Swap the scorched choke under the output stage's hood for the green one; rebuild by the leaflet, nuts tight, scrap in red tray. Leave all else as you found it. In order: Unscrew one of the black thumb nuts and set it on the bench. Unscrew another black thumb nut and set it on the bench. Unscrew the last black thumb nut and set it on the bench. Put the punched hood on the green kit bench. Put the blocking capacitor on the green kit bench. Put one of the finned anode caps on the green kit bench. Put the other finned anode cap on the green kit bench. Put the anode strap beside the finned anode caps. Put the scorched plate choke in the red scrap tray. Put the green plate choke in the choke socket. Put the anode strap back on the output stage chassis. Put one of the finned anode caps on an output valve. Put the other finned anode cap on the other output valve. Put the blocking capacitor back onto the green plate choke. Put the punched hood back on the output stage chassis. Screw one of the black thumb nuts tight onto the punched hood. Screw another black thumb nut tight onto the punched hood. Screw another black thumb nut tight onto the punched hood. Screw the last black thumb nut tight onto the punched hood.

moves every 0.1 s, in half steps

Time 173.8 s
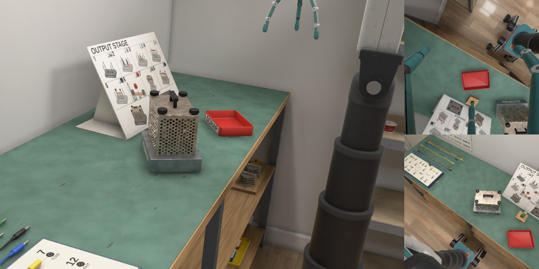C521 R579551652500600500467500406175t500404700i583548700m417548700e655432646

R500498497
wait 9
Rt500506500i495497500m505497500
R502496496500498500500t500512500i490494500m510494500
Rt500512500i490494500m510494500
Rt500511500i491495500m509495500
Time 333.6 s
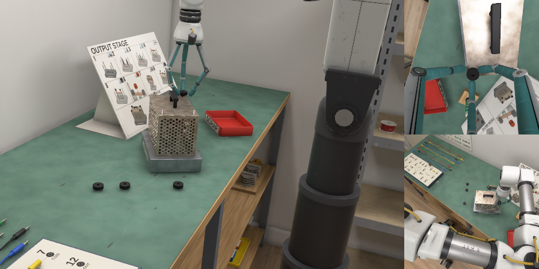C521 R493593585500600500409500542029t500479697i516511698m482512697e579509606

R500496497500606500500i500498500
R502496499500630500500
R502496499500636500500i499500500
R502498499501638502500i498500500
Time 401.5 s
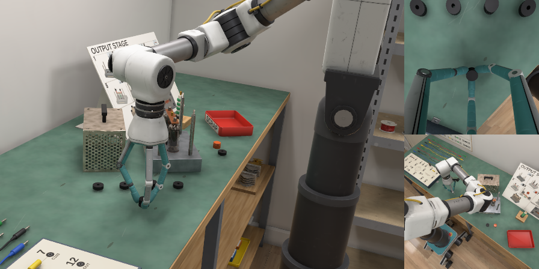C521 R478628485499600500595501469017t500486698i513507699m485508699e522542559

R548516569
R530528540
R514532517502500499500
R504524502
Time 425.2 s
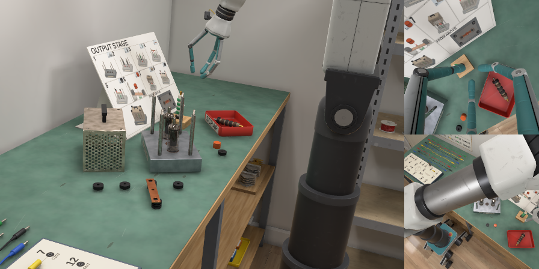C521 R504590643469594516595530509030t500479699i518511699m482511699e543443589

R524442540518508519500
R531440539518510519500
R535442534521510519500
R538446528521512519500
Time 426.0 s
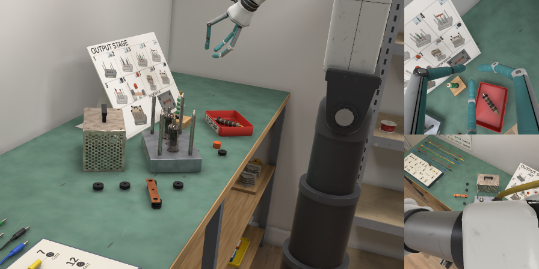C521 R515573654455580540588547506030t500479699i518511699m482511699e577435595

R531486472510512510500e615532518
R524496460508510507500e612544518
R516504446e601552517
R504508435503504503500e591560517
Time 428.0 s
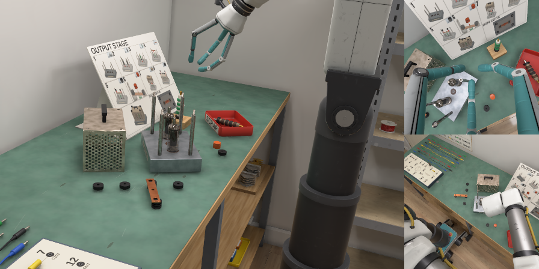C521 R501573596451583526587544524030t500479699i518511699m482511699e613476603

hold
hold
hold
R496508514498500494500
R491520533494500487500
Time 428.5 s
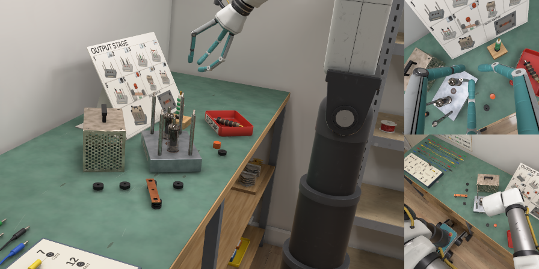C521 R501574596452584525587543524030t500479699i518511699m482511699e613476604

R481534559490498478500
R473546578486498470500
R469552592484498464500
R467556596483498463500
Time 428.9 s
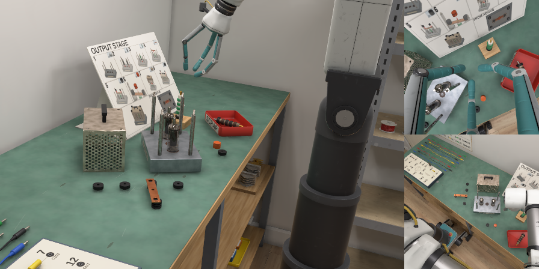C521 R498583610468593517593529521030t500479699i518511699m482511699e607487606

R467556596483498463500
R468558595483496463500e402606499
R469558592482496465500e390594494
R471554588484498467500
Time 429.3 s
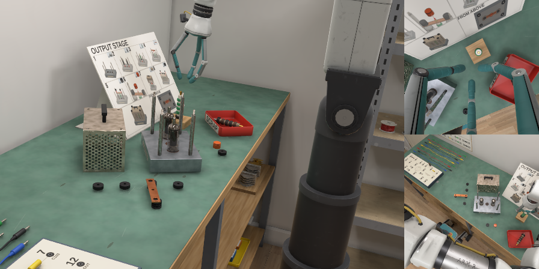C521 R494593626488599505597511521030t500479699i518511699m482511699e592505606

R475546571487498472500
R483532552492498478500
R493518529
R499506511501500494500
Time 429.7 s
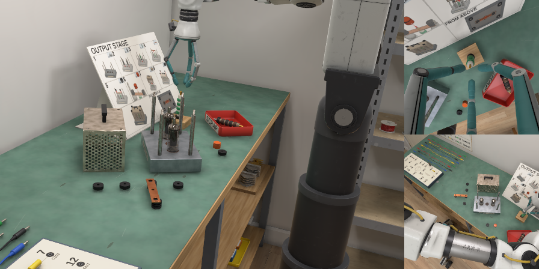C521 R491599634500600499598500522030t500479699i518511699m482511699e576513604

R503498503
hold
hold
hold
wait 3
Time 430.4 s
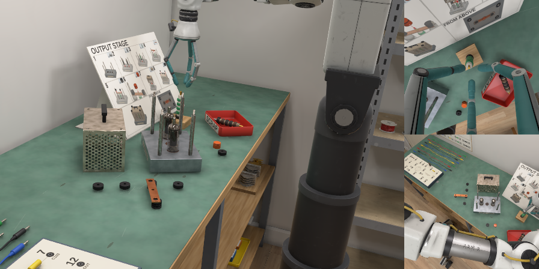C521 R491599635500600500598500522030t500479699i518511699m482511699e575513604

R502496496
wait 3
R495510494500498500500m501499500
R490524490500496500500
R490538490
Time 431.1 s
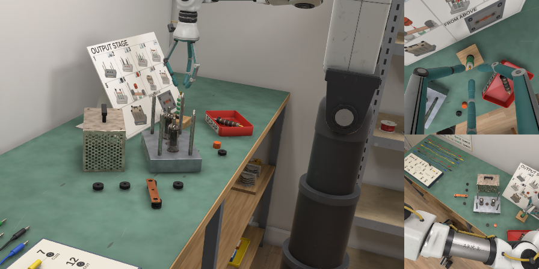C521 R491601634500600500597500522029t500479699i518511699m482510699e574514604

R495544494
R499544496
R502538496t500502500i498499500m502499500
R502524496t500508500i493496500m507496500
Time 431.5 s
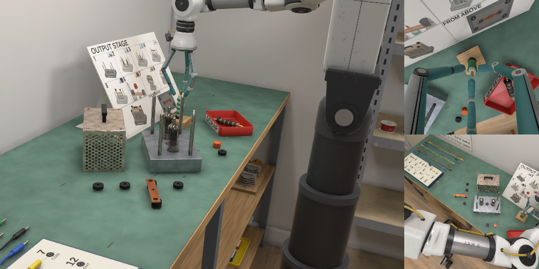C521 R490609634500600499597500523028t500479699i518510699m483510699e572517602

Rt500504500i498499500m501499500
R500502497501502502500t500507498i491495497m509495497
R502498496501504502500t500502500i499499500m502499500
Rt500504501i497498501m503498501
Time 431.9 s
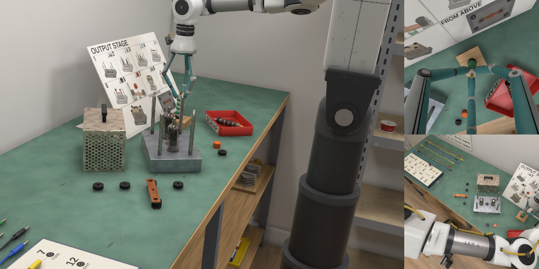C521 R490611634500600500597500522014t500487698i512507698m489506698e572518602

Rt500499501i500500501m500500501
Rt500508497i488493495m512493495
Rt500517492i477487488m523487488
Rt500522490i471484485m529484485
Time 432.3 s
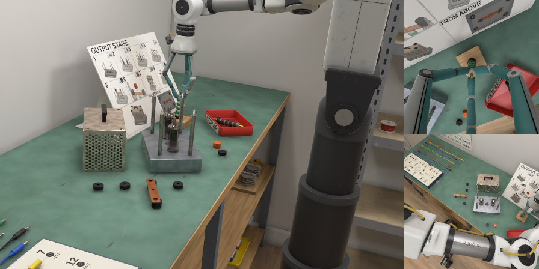C521 R490611634500600500598500522011t500489698i511506698m490505699e572518602

Rt500520491
R500488497
R500476497t500518493
R500462497
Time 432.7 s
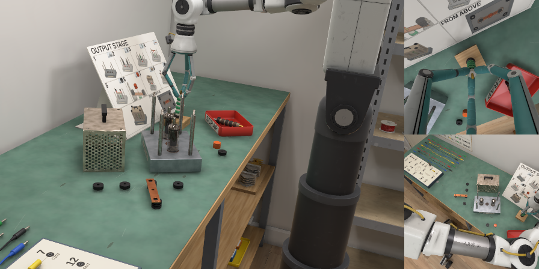C521 R490610634500600500598500522010t500490697i511506698m490505699e572518602

R502450496
R507440484
R517430461
R528436429
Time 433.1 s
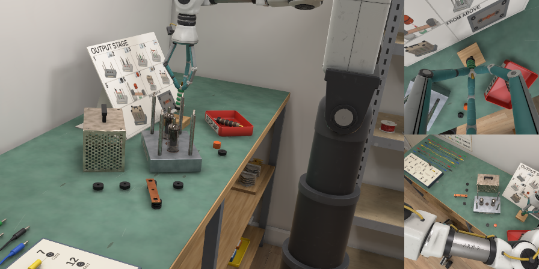C521 R490601632499600500598500522010t500490697i511506698m490505699e575514604

R539456402
R545478381499500498500
R548490374
R548496371
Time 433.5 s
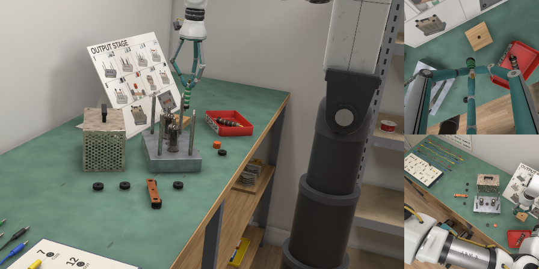C521 R497596614500600501598500522010t500490697i511506698m490505699e585509606

R550498370
R551498369i471485486m529485485
R550496370
R548496371
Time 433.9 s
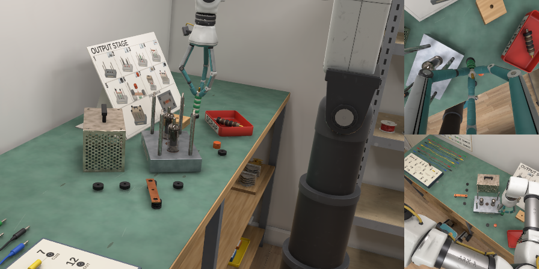C521 R505596593500600501598500522010t500490697i511506698m490505698e591506606

R547496377
R543498388
R535498410
R524498437
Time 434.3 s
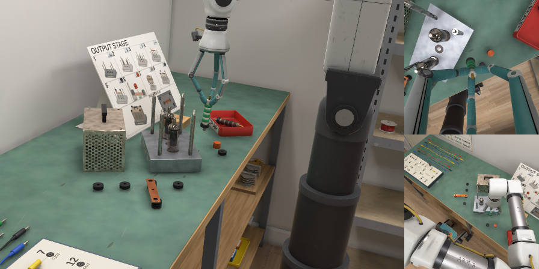C521 R512596574500600501598500522010t500490697i511506698m490505698e593507606

R514498466
hold
hold
hold
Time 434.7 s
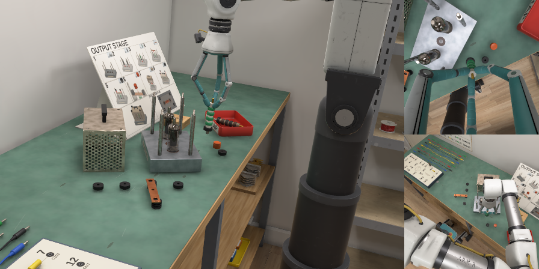C521 R513596570500600500598500522010t500490697i511506698m490505698e593507606

R500496497t500517494i471486486m530486485
hold
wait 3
R499498496
hold
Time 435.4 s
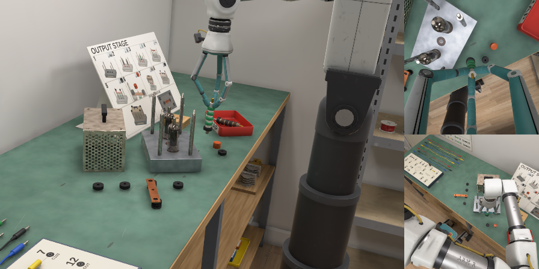C521 R513596570500600500598500522010t500490697i511506698m490506698e593507606

hold
hold
R478498492i470486485
R450498486
R414498477
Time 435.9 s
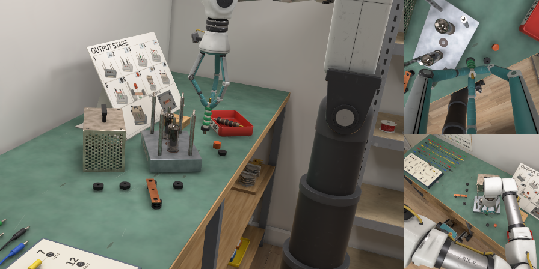C521 R510596569500600500598500522010t500490697i511506698m490506699e589510605

R389500471
R385506469
R399516473
R435528480
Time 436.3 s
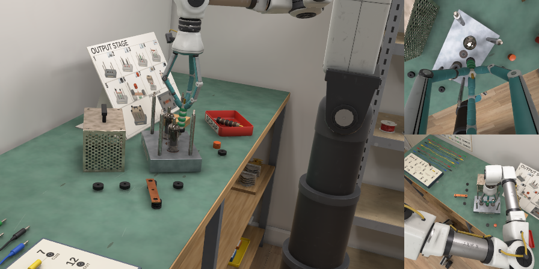C521 R492597565501600499598499522010t500490697i511506698m490506699e573522601

R468536490
R491536495
R497534497
R495528497501500502500
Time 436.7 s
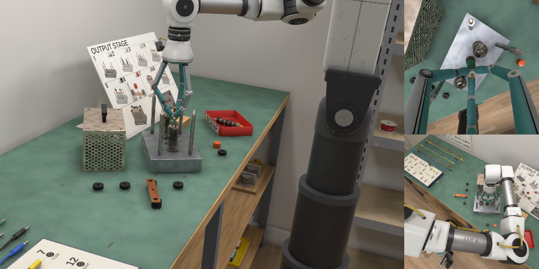C521 R487603564501600500598500522010t500490697i511506698m490506699e569525599

R493524495
R493526495
R496528495
R499528498
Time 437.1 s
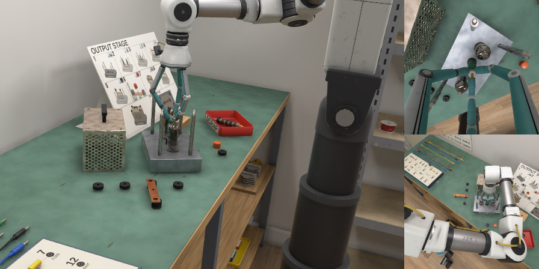C521 R486606564500600500598500522010t500490697i511506698m490506698e567527598

hold
Rt500519492i473484487m527484487
hold
hold
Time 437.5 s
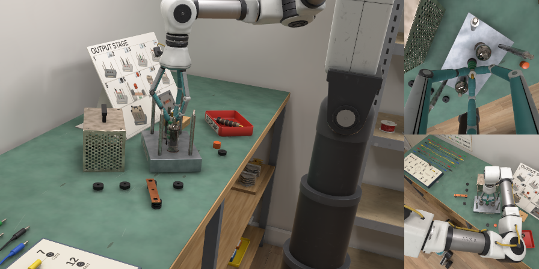C521 R486607564500600500598500522010t500490697i511507698m490507697e567527598

R502508499
R502500499
R502496499
R502492499
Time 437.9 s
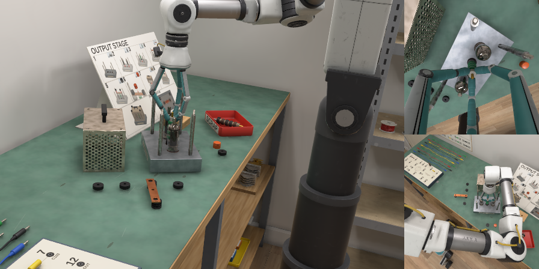C521 R486607564501600500598499522010t500490697i511507698m490506698e567527598

hold
R500492497
R500492497
hold
hold
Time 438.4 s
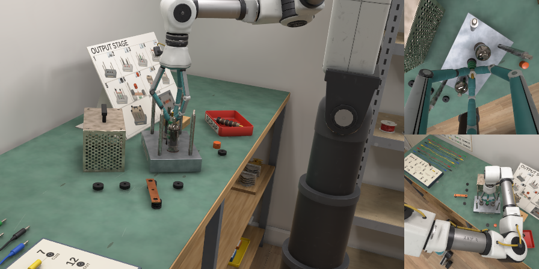C521 R486606564500600500598500522010t500490697i511507698m490507698e568527598

R502496496
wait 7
Rt500513495i480489491m520488491
R500494497500498500500t500504499i494497498m506496498
R500494497500496500500t500499500i501500500m499500500
